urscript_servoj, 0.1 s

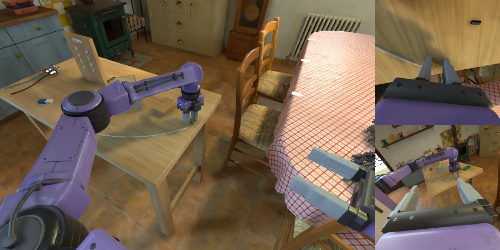R joints 162 72 22 141 35 -23 86, 390 -63 1041, 25 96 -8, 95 -27 -16, 94. L joints 92 45 85 71 -54 -105 -54, 610 307 813, 0 0 -100, 92 -40 0, 29. Torso joints 617. Base. Camera 121 40 1336, 62 35 -70, 50 -87 0
servoj([2.8234, 1.2635, 0.3859, 2.4577, 0.6101, -0.4091, 1.5070]) # right
rq_move(0) # right
servoj([1.6059, 0.7789, 1.4829, 1.2398, -0.9467, -1.8382, -0.9426]) # left
rq_move(177) # left
set_torso([0.617])
set_base([0.000, 0.000, 0.0000])

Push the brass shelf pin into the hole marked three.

servoj([1.6070, 0.7778, 1.4828, 1.2234, -0.9443, -1.8404, -0.9568]) # left
set_base([0.000, 0.000, 0.0001])
